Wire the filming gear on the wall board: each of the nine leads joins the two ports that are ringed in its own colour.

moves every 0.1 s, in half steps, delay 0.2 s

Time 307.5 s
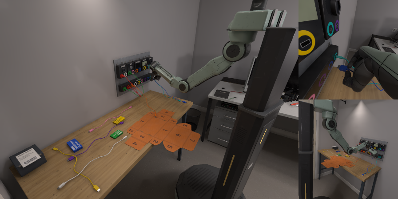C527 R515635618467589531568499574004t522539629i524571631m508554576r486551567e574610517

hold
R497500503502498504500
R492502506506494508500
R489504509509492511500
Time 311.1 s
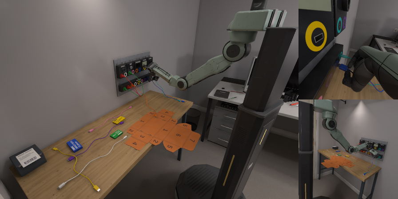C527 R510638622468589531567499574004t523539629i524571631m508554576r486551567e570605519

hold
hold
R500498497
R498496496
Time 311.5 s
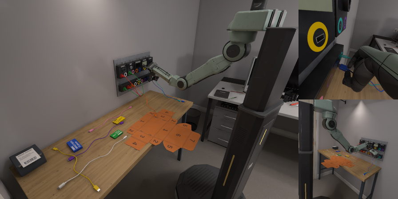C527 R510638622468589531567499574004t523539629i524571631m508554576r486551567e570605519

hold
hold
R497500503
R495500503
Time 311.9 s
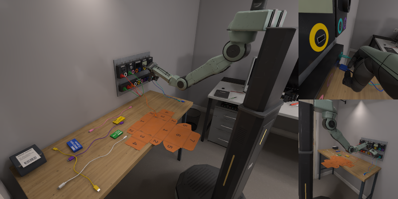C527 R510637622468589531567499574004t523539629i524571631m508554576r486551567e570605519

R496498502
R494494500t501507497i501493496
R493492499t501508497
R493494499t502509496i502491495
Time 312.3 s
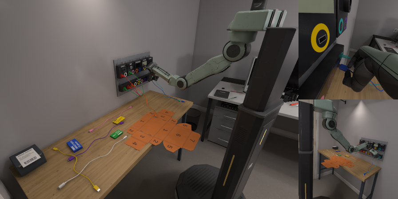C527 R509637622468589531567499574004t522539629i524571631m508554576r486551567e570604520

R494494498t502510496i502490495
R494492498t502511495i502489494
R495492503
R495494506
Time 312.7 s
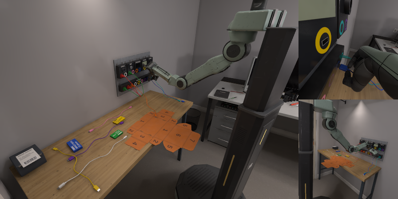C527 R509636622468589531567499574004t523540629i524571631m508554576r486551567e569604519

hold
hold
R495496503
hold
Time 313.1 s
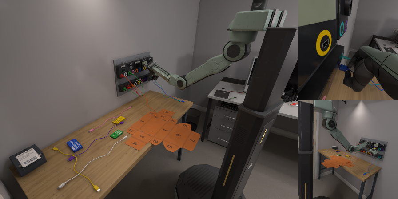C527 R509636622468589531567499574004t522540629i524571631m508554576r486551567e569604520

Rt503513494i503487493r500500501
R495498503t504522488i505479487m500500502r500500502
Rt506530481i507472479m500500501r500500501
R493498502
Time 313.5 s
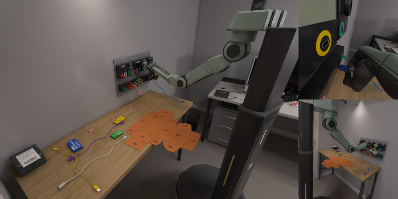C527 R509636622468589531567499574003t521540629i524571631m508554576r486551568e569604520

R493498502t506531480i507470478r500500499
Rm500500499
hold
hold
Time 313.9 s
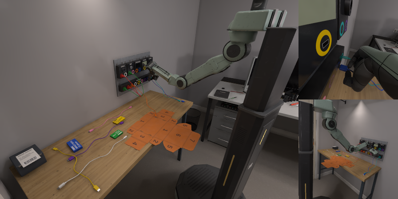C527 R509636623468589531567499574003t521541630i524571632m508554576r486551568e569603520

R490496502
R486494504
R485494505500500500500
R482494506
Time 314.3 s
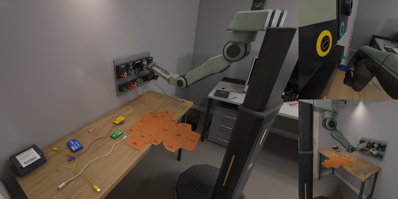C527 R509636623468590531568499574002t520542629i524572632m508554576r486551568e569603520

R478494507
R477494509
R474494509
R472494508
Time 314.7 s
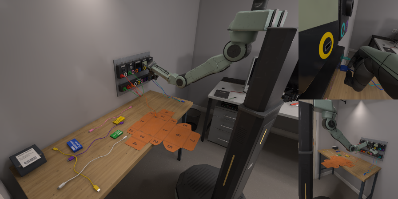C527 R508635624469590531568499573002t518543629i524573633m508554576r486551568e568601521

R469494505
R468496507
hold
R471496506
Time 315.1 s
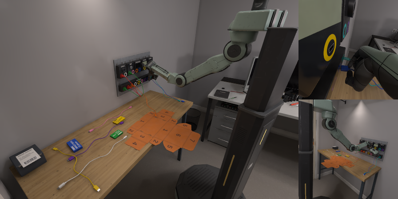C527 R508635624469590531569498573001t516545628i523575633m508554576r486551567e567600522

hold
hold
R472496508
hold
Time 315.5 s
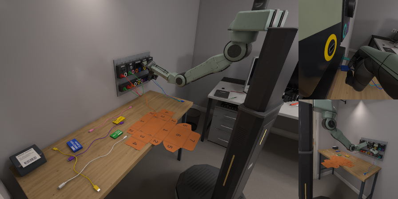C527 R508635624469590532569498572000t516545628i523575633m508554576r486551567e567600522

hold
R477494496
R482492487
R484496488
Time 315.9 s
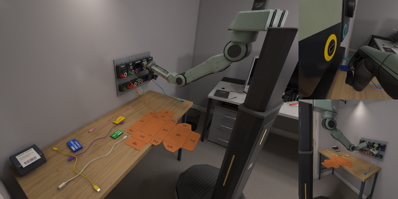C527 R508635624469589532569498573000t517545628i523575633m508554576r486551567e567600521

hold
R480496499
R476498503
R472498508
